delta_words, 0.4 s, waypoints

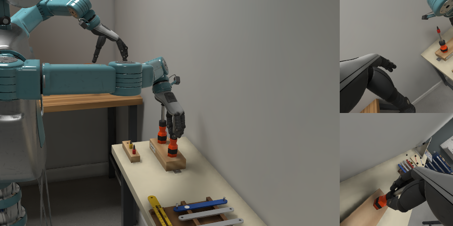R 33 583 1329, 0 100 -1, 50 -1 -87, 21, tips 15 28 125, 25 64 126, 7 65 125. L -214 413 1616, 0 100 0, -94 0 -33, 96, tips 15 12 123, 21 -106 124, 4 -106 125. Base. Camera 705, 1 36 93, 100 -3 0

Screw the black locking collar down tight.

R right 2 ccw 37 open 11t500494500i499506500m500505500 L down 1 away 1 B500500500
